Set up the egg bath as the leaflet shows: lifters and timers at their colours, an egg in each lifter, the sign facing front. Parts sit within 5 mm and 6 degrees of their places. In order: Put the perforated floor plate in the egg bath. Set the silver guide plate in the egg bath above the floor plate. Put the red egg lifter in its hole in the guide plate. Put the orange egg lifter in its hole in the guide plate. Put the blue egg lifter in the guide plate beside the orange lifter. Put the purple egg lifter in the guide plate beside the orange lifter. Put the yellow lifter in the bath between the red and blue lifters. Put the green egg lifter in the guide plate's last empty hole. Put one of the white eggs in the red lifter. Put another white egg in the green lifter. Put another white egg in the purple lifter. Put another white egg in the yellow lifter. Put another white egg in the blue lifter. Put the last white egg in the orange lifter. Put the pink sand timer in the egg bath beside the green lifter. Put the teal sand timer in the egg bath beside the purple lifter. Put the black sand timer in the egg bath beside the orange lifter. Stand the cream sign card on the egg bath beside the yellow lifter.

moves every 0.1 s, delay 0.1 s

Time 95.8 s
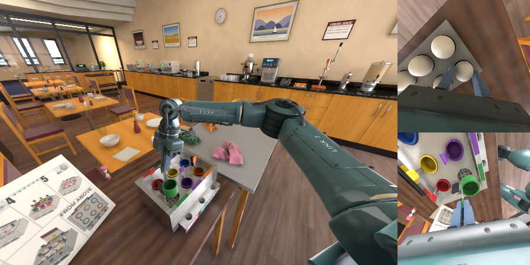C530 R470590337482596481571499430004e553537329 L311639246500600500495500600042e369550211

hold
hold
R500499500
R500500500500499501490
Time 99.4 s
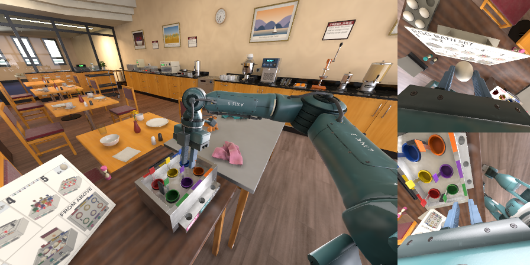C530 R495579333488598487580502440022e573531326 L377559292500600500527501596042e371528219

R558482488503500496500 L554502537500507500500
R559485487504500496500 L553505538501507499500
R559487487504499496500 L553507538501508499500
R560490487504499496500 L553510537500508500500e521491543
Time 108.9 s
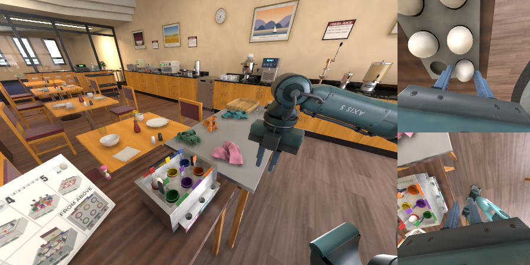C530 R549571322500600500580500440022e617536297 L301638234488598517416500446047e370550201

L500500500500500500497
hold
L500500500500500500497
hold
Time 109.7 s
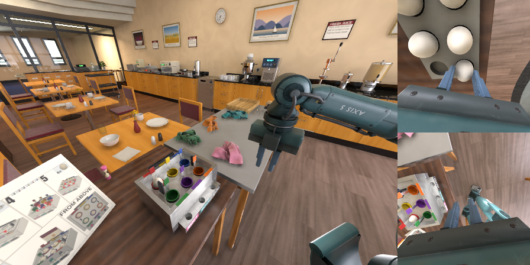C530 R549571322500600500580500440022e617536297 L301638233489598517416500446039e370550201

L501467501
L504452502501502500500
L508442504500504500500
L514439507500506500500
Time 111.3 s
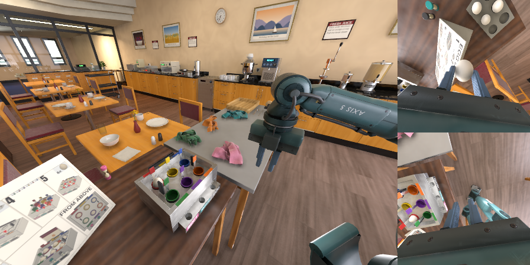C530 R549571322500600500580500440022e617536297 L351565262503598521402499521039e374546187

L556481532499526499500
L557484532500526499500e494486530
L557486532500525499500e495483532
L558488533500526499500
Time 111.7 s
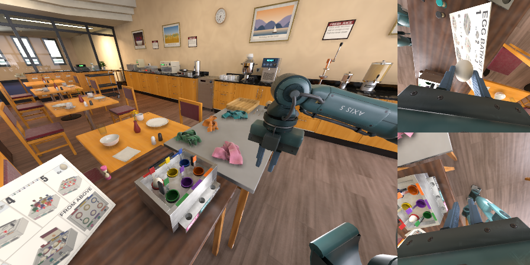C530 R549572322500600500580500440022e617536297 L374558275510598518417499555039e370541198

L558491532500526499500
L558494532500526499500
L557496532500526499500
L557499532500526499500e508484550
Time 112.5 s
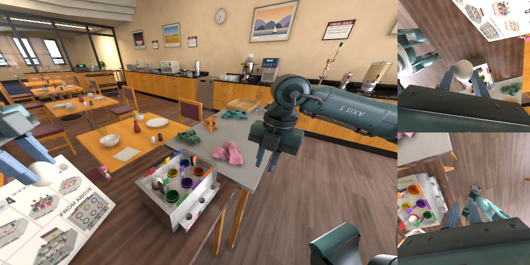C530 R549572322500600500580500440022e617536297 L423555303520598504479500598039e374528238

L555513531500525500500e529498552
L554517531501524500500e532501549
L553520530501524500500
L550525529500524500500
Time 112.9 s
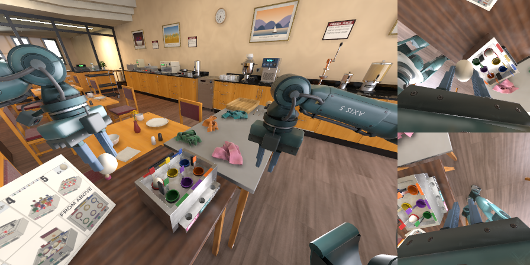C530 R549572322500600500580500440022e617536296 L447561316520598496517500599039e387527260

L548530528500523499500
L544537526501521499500
L540543524501519500500
L533549520500515500500
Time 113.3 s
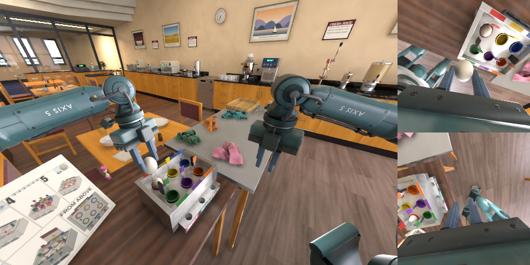C530 R549572322500600500580500440022e617536296 L467575327518598490548500587039e404532278

L526556516500512500500
L516561511501508500500
L508561507501504500500
L502554503
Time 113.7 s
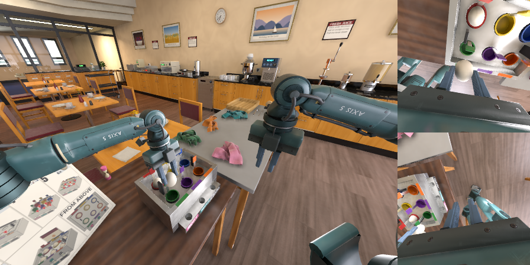C530 R549572322500600500580500440022e617536296 L477599333516598487562500578039e416544286

L500544501
L499525500
hold
hold
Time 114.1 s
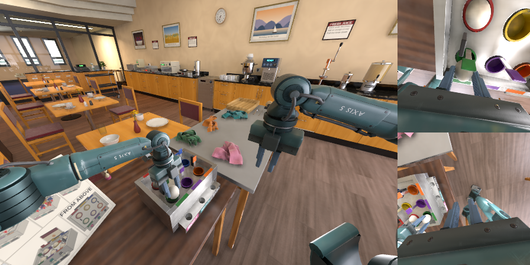C530 R549572322500600500580500440022e617536296 L478614333516598487562500578039e418553286

hold
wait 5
L497502502
L495504504
L496508504
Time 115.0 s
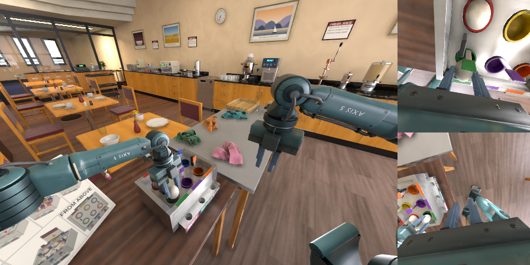C530 R549572322500600500580500440022e617536297 L477614334516598487562500578039e417553286

L498510503
L499511501
L500511501
L500509500
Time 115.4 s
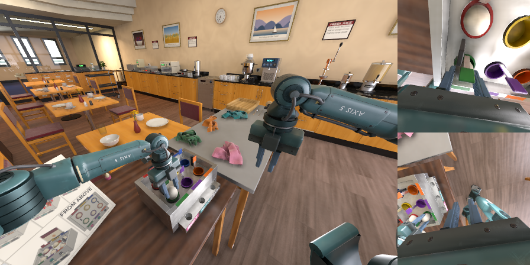C530 R549572322500600500580500440022e617536296 L476618335516598487562500578039e418555286

L500506500
L500504500
L500503500500500500517
hold
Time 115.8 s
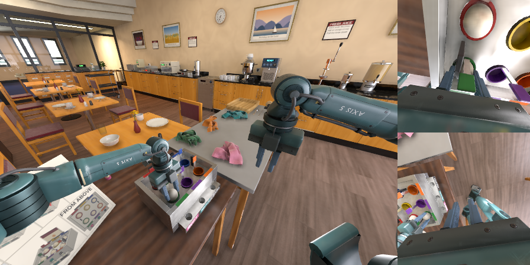C530 R549572322500600500580500440022e617536297 L476621335516598487562500578039e418557286

hold
hold
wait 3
L500499500
L500495500
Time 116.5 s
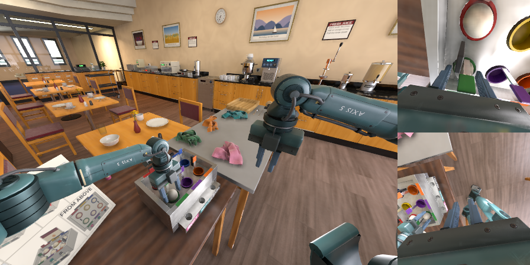C530 R549572322500600500580500440022e617536297 L476622335516598487562500578056e418557286

L500479500
L500461500e496476501
L498446498
L494440495500498500500
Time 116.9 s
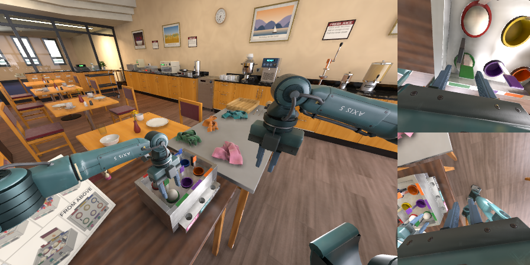C530 R549572322500600500580500440022e617536296 L476613335516598487562500578056e418552286

L481444488501492501500
L467452479501486502500
L456463471501481503500
L451472468501479503500
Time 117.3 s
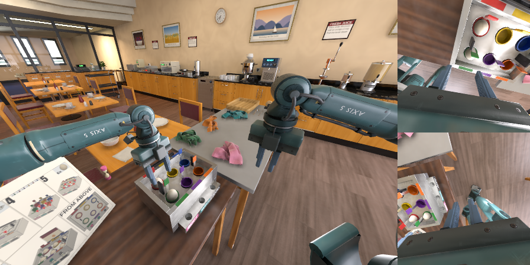C530 R549572322499600500580500440022e617536296 L468589330516598491553500585056e407539281

L448479466501477503500
L447483465501476504500
L445486464500476504500
L445489464499477504500e466493448
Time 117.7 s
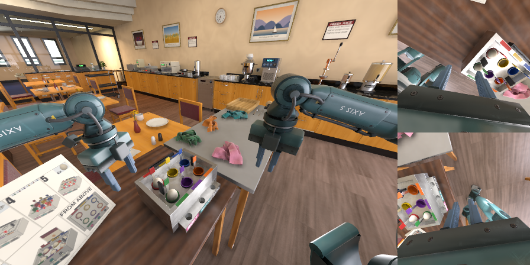C530 R549571322499600500580500440022e617536296 L446579316513599498522499597056e387534263

L444492463499476504500
L444493463499476504500
L443494463499476504500
L444496463498476504500
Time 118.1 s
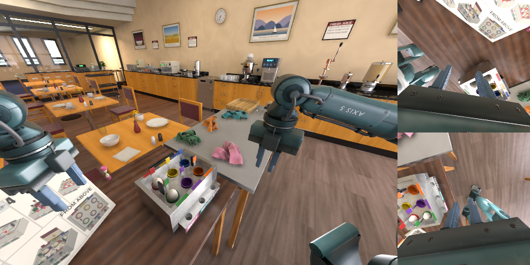C530 R549572322499600500580500440022e617536296 L423574300507600502487499599056e374533240

L443497462498476504500
L443498462498476504500
L443499461497475504500
L444500461496475504500
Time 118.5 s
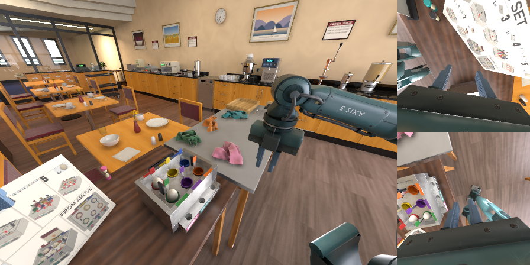C530 R549572322499600500580500440022e617536296 L399572284502600502454499589056e369537217

L444501462496476503500
L444502462497476503500
L444503461497476503500
L444504460496476503500
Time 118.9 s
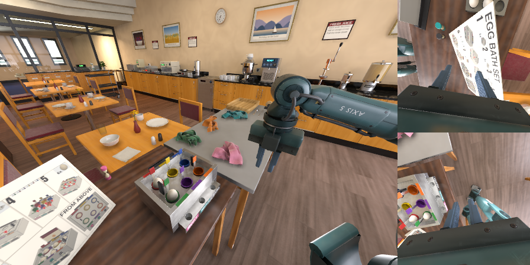C530 R549572322499600500580500440022e617536296 L375572268498600497425500567056e370542199

L444505461495476503500
L444507461495476502500
L444508461496476502500
L445510460496476502500
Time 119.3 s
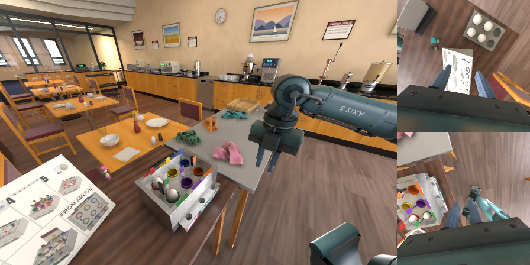C530 R549572322499600500580500440022e617536296 L352574251497599490407501536056e373545189

L446513461495476501500
L447517462495476501500
L450526465495478501500
L455536469496481501500
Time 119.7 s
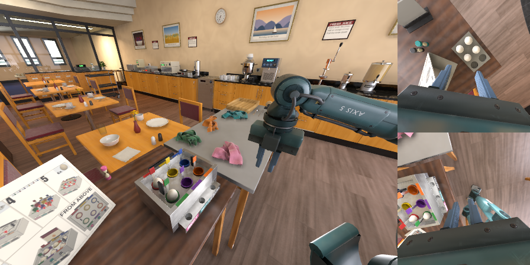C530 R549572322499600500580500440022e617536296 L329579235501599484400501501056e373545187

L468548478497487501500
L480559486498492501500
L489565493499496501500
L495566497
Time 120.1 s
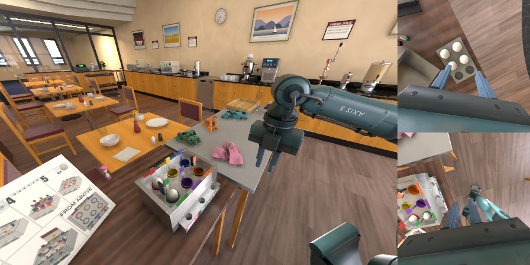C530 R549572322499600500580500440022e617536296 L315599225505598480402501480056e372546190

L498561499
L499551500
L500531500
hold
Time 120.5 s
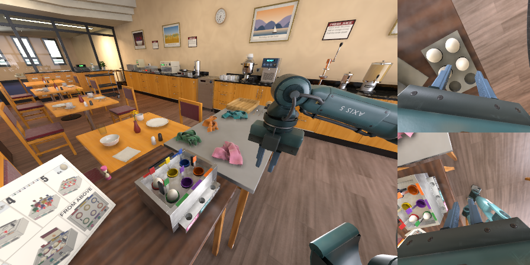C530 R549572322499600500580500440022e617536296 L314624224505598480402500479056e371548195

L500501499500499500500
hold
L500500500500500500500
hold
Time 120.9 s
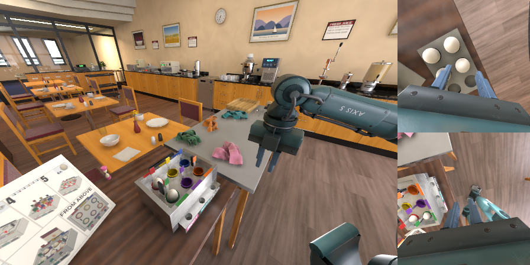C530 R549572322500600500580500440022e617536297 L314627224505598480402500478056e371549196

L500502500
L501513499
L502525499
L501527499
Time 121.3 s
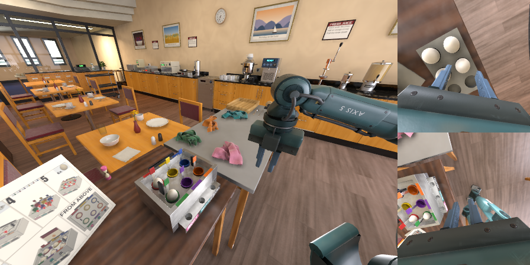C530 R549572322500600500580500440022e617536297 L314629224505598480402500478056e370549197

L500523500500500501497
L500513500
hold
L500500500500500500497
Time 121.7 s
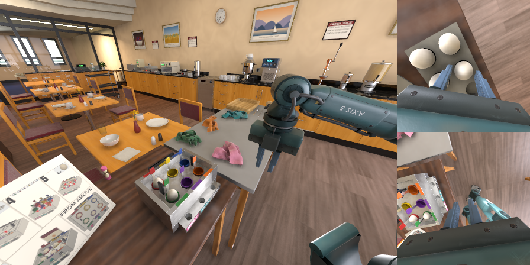C530 R549572322500600500580500440022e617536296 L314639223504598480402499478053e370552200

hold
L500500500500500500497
hold
L500500500500500500497
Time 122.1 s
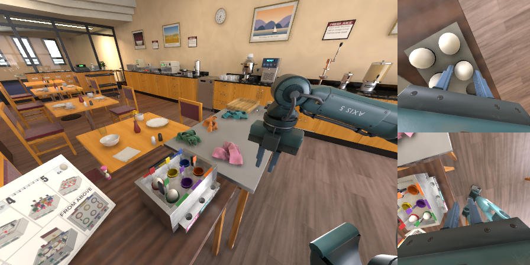C530 R549572322500600500580500440022e617536296 L314639223504598480402499478047e370552200

hold
L500500500500500500497
hold
L500500500500500500497
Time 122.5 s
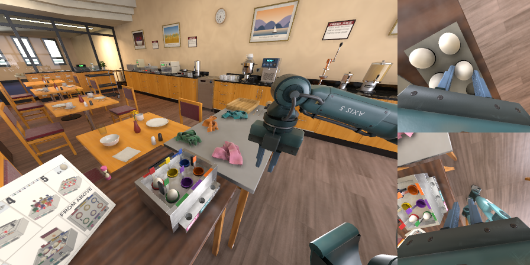C530 R549572322500600500580500440022e617536296 L314639223504598480402499478042e370552200

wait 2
L500497500
L500483500
L500467501
L502452504500502500500
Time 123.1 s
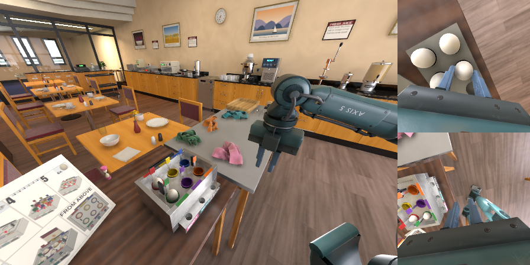C530 R549572322500600500580500440022e617536296 L314636223504598480402500478041e370551199

L505443509500503499500
L508440517500505499500
L512442525500508500500
L516446532499510500500
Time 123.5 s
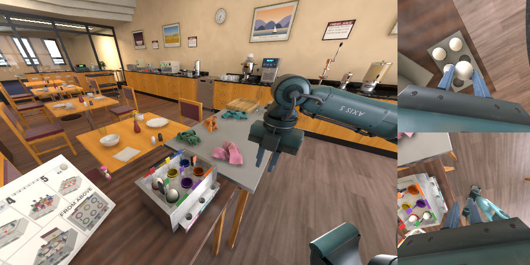C530 R549572322500600500580500440022e617536297 L316613227504598480402500483041e372547192

L519451537499512500500
L522456542500514500500
Re500500499 L524460545500515499500e495493522
L527464547499516499500
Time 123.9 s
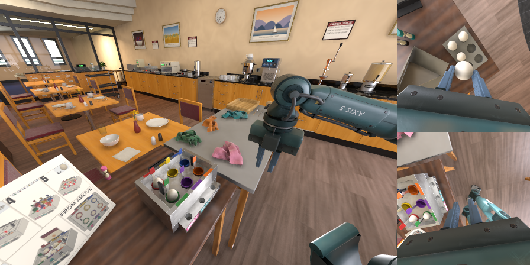C530 R549572322500600500580500440022e617536297 L324592243499598480400499500041e371545195

L529467548499516500500
L531472547500517500500
L533473548501518500500e499487531
L535477549500519500500e500484534
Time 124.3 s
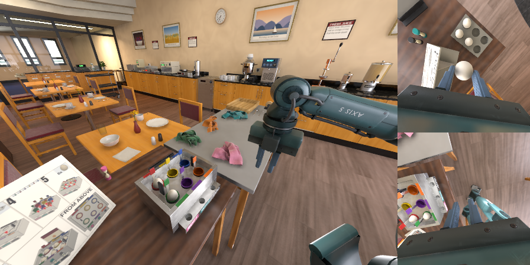C530 R549572322500600500580500440022e617536297 L336578263494598480403499525041e369543208

L538478549500519500500e502482536
L540482548500519499500e505481534
L541483547500520499500e508477534
L544485546500521500500e511473534
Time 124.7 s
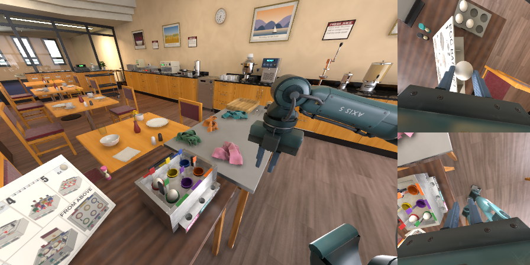C530 R549572322500600500580500440022e617536297 L352568284489598482414500551041e370534222

L546488545500521500500e515468533
L547490542500520500500e517472532
L548491541501520500500e518480534
L551494539500521499500e519487535
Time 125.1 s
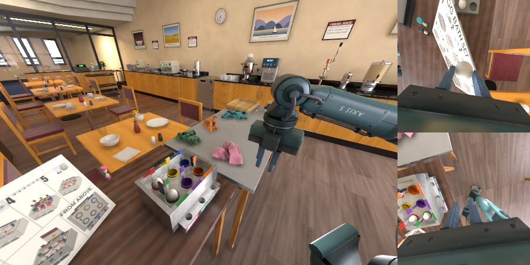C530 R549572322500600500580500440022e617536297 L371562303484598486433500575041e376522237

L552496538500521499500
L554498536500521500500
L555500534501521500500
L557502532501521500500
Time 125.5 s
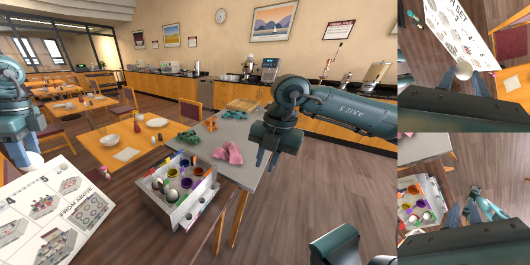C530 R549572322500600500580500440022e617536297 L394560320481598491460500592041e385518253

L557504529500520500500
L559506527500520500500
L560507526500520499500e533498529
L560509523500521499500
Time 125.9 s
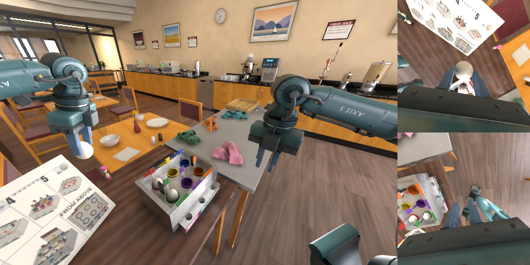C530 R549572322500600500580500440022e617536297 L419562332479598498489500599041e397517267

L560512520500520500500
L560515518501519500500
L560516517501519500500
L559519515500519500500
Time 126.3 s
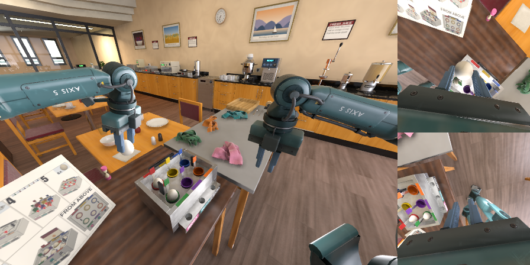C530 R549572322500600500580500440022e617536297 L445567342479598504520500598041e413518279

L559523513500518500500
L557528510500517499500
L555532508501516499500
L550538507501514500500
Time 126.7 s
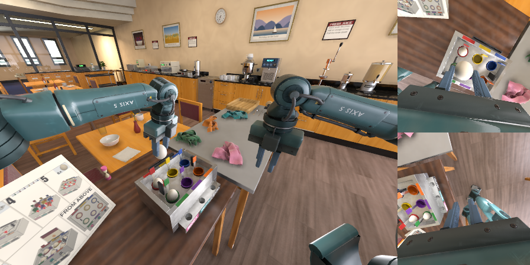C530 R549572322500600500580500440022e617536297 L470577347481598509545501589041e430524287

L544545506500512500500
L532553504500509500500
L519557502501506500500
L507552501
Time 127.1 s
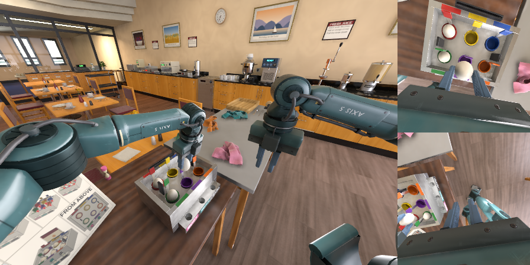C530 R549572322500600500580500440022e617536297 L489596350483598512561501579041e445535291

L501543500
L499524500
L500508500
hold
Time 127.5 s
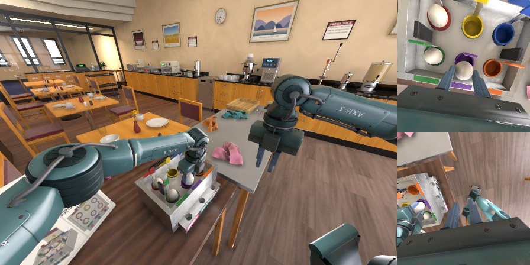C530 R549572322500600500580500440022e617536296 L491614350483598513563500578041e447545292

hold
L496501503
L492503506
L492506506
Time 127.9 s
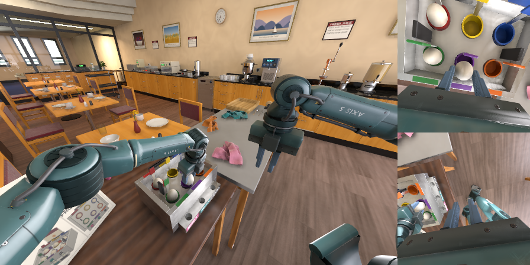C530 R549572322500600500580500440022e617536297 L491615350484598513563500578041e447545292

L496509504
L499511501
L500511500
L500509500
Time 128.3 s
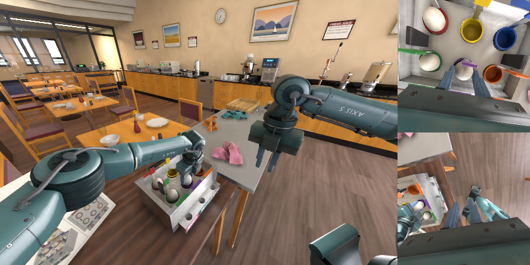C530 R549572322500600500580500440022e617536297 L489618352484598513563500578041e447548292

L500506500
L500504500
L500503500500500500515
hold
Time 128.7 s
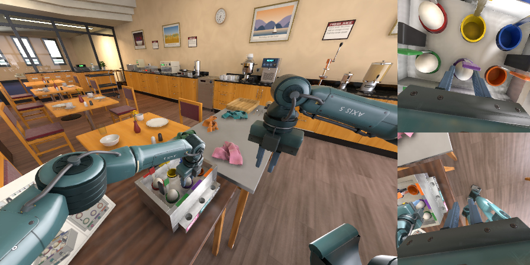C530 R549572322500600500580500440022e617536297 L489621352484598513563500578041e448549292

hold
hold
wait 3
L499499500
L499495500
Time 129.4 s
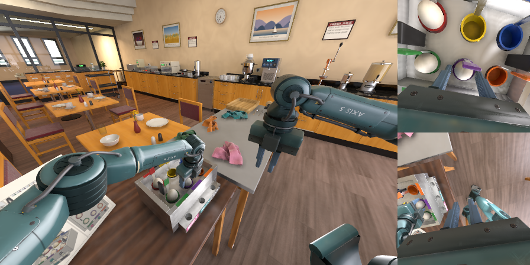C530 R549572322500600500580500440022e617536297 L489622352484598513563500578056e448550292

L500479500
L500461500
L495448498500498500500
L487443494500496500500
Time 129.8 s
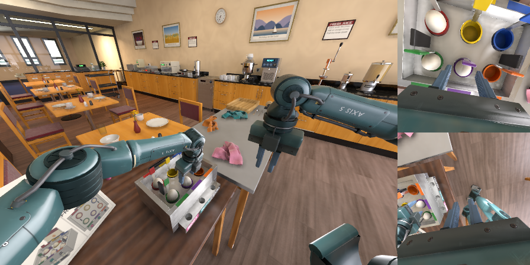C530 R549572322500600500580500440022e617536297 L488613352484598513562500578056e446544292

L471448488500489500500
L456457482499482500500
L447467479499477500500
L443472477499474500500
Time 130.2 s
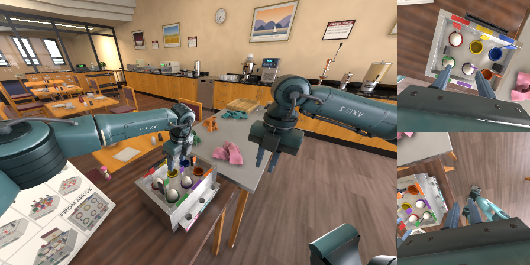C530 R549572322499600500580500440022e617536297 L477591347482598511550500587056e433531289

L442476475499473500500
L440479474499472500500
L439482474500471500500
L440484474500471500500
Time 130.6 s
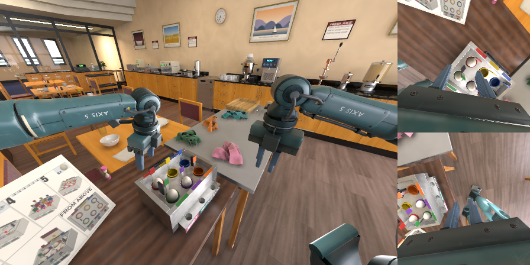C530 R549572322499600500580500440022e617536297 L452580337479598503513500599056e412524281

L439486473499470500500
L440488472499470500500
L441490472499470500500
L441491471499470500500
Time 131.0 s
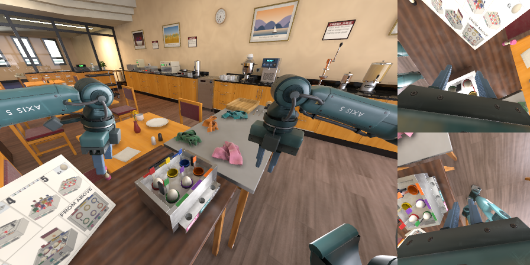C530 R549572322499600500580500440022e617536297 L427573325480598494470500595056e395521267

L440493470499469500500
L440494470499469500500e475501462
L441496470500469500500e478502462
L443497470500470501500e481505464
